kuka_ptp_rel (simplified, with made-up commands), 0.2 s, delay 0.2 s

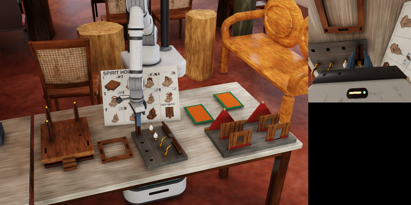R joints 22 43 120 -1 17 66, 475 -166 102, 0 -1 -100, -100 -6 0, 21. Torso joints 608. Base. Camera 1901 -465 1105, -82 22 -52, 27 96 -2

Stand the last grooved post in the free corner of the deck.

PTP_REL {A1 0.11, A2 -2.90, A3 0.64, A4 0.16, A5 2.23, A6 -0.28}
GRIP(0.3)
